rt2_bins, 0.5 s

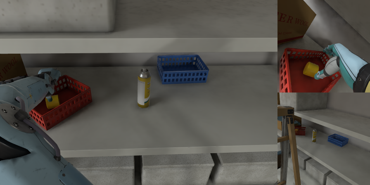R 620 -760 118, 9 -45 -89, 14 -88 46, 88, tips 15 -7 124, 21 97 126, 4 96 126, -13 97 122, -27 94 108. Camera 293 -22 617, -5 -81 -59, -100 5 1

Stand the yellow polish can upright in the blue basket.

0 101 125 139 108 75 86 0 128 129 128 128 130 127 128 130 128 128 130 128 128 130 127
